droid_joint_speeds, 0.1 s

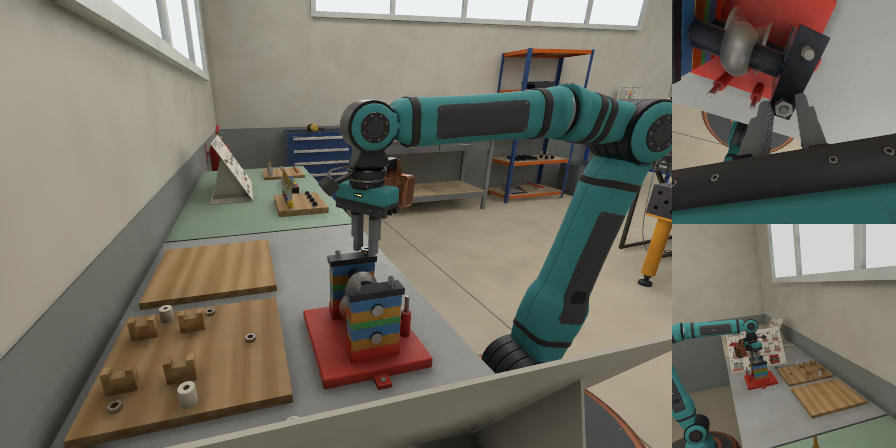R joints 4 -19 111 0 88 143, 462 -25 1016, 0 0 -100, 56 -83 0, 25. Base. Camera 666 551 1282, -23 -91 -34, -97 25 -1

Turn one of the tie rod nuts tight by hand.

[0.00, 0.00, 0.00, 0.00, 0.00, -2.11, 0.77, 0.000, 0.000, 0.00]
